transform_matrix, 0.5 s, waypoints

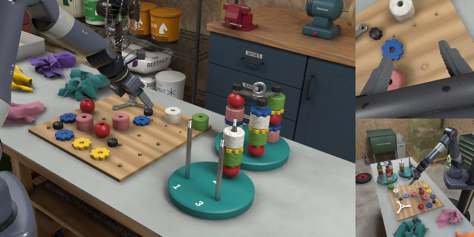R 566 248 133, 59 12 -80, 21 -98 1, 70. Base. Camera 49 -909 719, 43 78 -45, 88 -47 4
matrix: 0.778 0.210 0.592 0.566 0.171 -0.978 0.122 0.248 0.604 0.007 -0.797 0.133; gripper: 0.070
base: 0.000 0.000 0.000

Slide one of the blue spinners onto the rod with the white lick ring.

matrix: 0.789 0.138 0.598 0.561 0.111 -0.990 0.082 0.317 0.604 0.002 -0.797 0.084
